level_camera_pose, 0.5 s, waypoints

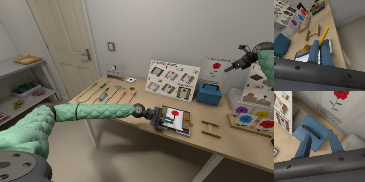R 645 352 750, -14 80 59, 89 -16 43, 40. L 204 549 456, 95 24 -18, -30 71 -63, 6. Base. Head 25 35. Camera 660, 0 58 81, 100 0 0
R661588437486580559589484543040 L551637364595524482470571437006 B500500500 E500500

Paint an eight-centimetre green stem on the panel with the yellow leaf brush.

L549637360595524481469571436000
